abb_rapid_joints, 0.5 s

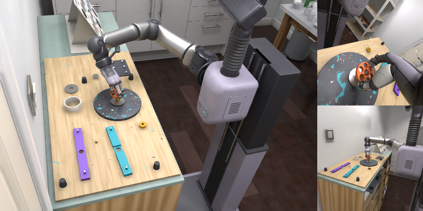R joints 104 63 82 94 -46 -91 -70, 419 -190 85, -15 -4 -99, -27 96 0, 52, tips 14 7 105, 20 72 105, 5 72 105, -8 36 47. Torso joints 719. Base. Camera 615 756 898, -28 -69 -67, -95 30 9
MoveAbsJ [103.7,63.3,82.3,94.2,-45.7,-90.9,-70.0], vmax, fine, tool0;
g_MoveTo 51.8;
Set_thumb [13.5,7.3,104.6];
Set_index [19.8,71.6,105.2];
Set_middle [5.3,71.8,105.2];
Set_ring [-8.5,36.2,46.9];
Set_torso [719.0];
Set_base [0.0,0.0,0.0];

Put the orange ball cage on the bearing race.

MoveAbsJ [103.2,63.4,81.9,94.8,-46.6,-89.6,-71.1], vmax, fine, tool0;
g_MoveTo 37.2;
Set_thumb [12.5,22.3,103.6];
Set_index [18.4,64.5,104.6];
Set_middle [5.2,64.2,104.1];
Set_ring [-8.5,36.3,47.0];
